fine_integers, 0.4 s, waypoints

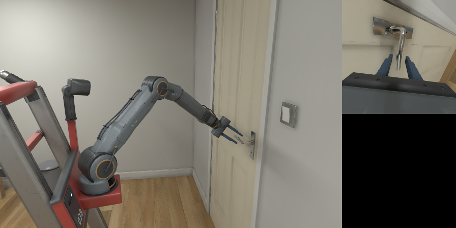R 839 283 1140, 81 -12 -57, -57 10 -82, 46. Camera 88 -885 1641, 25 94 -25, 96 -26 -1
83868,28318,113976,-15245,17928,-9241,4642

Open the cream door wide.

84445,28250,113559,-15234,17907,-9241,4642
